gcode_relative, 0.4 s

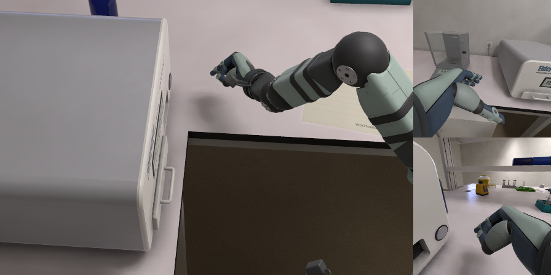R 510 -570 97, 76 -16 -63, -9 -99 14, 0, tips 17 37 68, 15 39 104, 5 36 63, -9 34 55. L 443 3 234, 36 -71 -61, -90 -43 -2, 81, tips 13 10 103, 18 -89 104, 3 -89 105, -11 -90 102. Camera 464 431 1284, 4 -57 -82, -100 -7 0

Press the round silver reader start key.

M2
